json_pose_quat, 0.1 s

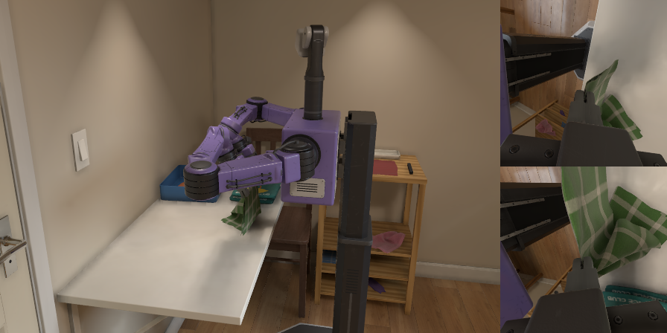R 263 -57 961, -44 -1 -90, 90 1 -44, 2. L 263 91 961, -44 0 -90, 90 1 -44, 2. Base. Camera -71 1509 1526, 21 -93 -31, -98 -22 0
{"right": {"position": [0.263, -0.057, 0.961], "rotation": [0.158, -0.685, -0.693, 0.160], "gripper": 0.002}, "left": {"position": [0.263, 0.091, 0.961], "rotation": [0.159, -0.686, -0.692, 0.159], "gripper": 0.002}, "base": [0.000, 0.000, 0.000]}

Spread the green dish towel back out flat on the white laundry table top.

{"right": {"gripper": 0.000}, "left": {"gripper": 0.000}}
